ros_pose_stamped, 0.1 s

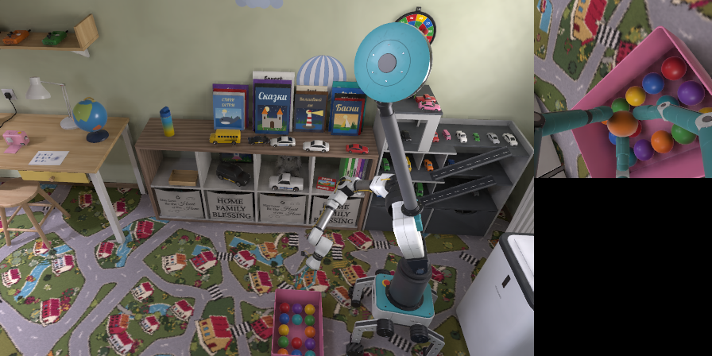R 562 3 317, 38 44 -81, -76 -35 -55, 26, tips 0 -20 198, 17 10 198, -17 10 198. Base. Camera 502 1221 2213, 15 -73 -66, -98 -19 0
pose: {position: {x: 0.5619, y: 0.0027, z: 0.3173}, orientation: {x: -0.821, y: 0.482, z: -0.057, w: 0.301}}
gripper: {position: 0.0265}
thumb: {thumb_x: 0.0000, thumb_y: -0.0197, thumb_z: 0.1983}
index: {index_x: 0.0166, index_y: 0.0099, index_z: 0.1980}
middle: {middle_x: -0.0174, middle_y: 0.0097, middle_z: 0.1984}
base: {forward: 0.0000, left: 0.0000, turn_left: 0.000}

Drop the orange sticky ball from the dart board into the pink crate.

pose: {position: {x: 0.5620, y: 0.0023, z: 0.3172}, orientation: {x: -0.820, y: 0.482, z: -0.056, w: 0.302}}
gripper: {position: 0.0112}
thumb: {thumb_x: 0.0000, thumb_y: -0.0145, thumb_z: 0.1969}
index: {index_x: 0.0099, index_y: 0.0056, index_z: 0.1958}
middle: {middle_x: -0.0088, middle_y: 0.0043, middle_z: 0.1958}
base: {forward: -0.0047, left: 0.0070, turn_left: 0.062}
